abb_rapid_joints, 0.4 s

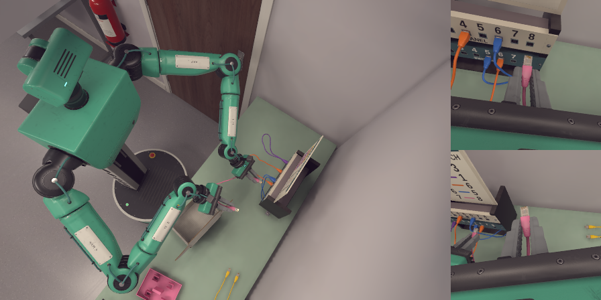R joints 55 32 -63 121 14 -89 -115, 632 -102 388, 83 5 -55, 5 -100 0, 12. L joints 78 32 -113 97 8 -49 -83, 703 97 205, 80 -20 -57, -25 -97 -1, 13. Torso joints 840. Base. Camera 628 -257 1396, -9 35 -93, 94 35 4
T_ROB_R: MoveAbsJ [55.0,32.4,-62.7,121.0,13.7,-88.5,-114.6], vmax, fine, tool0;
T_ROB_R: g_MoveTo 12.4;
T_ROB_L: MoveAbsJ [78.0,31.5,-112.8,97.3,8.3,-49.4,-83.3], vmax, fine, tool0;
T_ROB_L: g_MoveTo 12.6;
Set_torso [839.6];
Set_base [0.0,0.0,0.0];

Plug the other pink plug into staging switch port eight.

T_ROB_R: MoveAbsJ [55.0,32.4,-62.7,121.1,13.7,-88.5,-114.6], vmax, fine, tool0;
T_ROB_R: g_MoveTo 0.0;
T_ROB_L: MoveAbsJ [72.5,29.2,-112.4,91.1,3.0,-47.0,-80.7], vmax, fine, tool0;
T_ROB_L: g_MoveTo 0.0;
Set_base [0.0,-0.1,0.0];
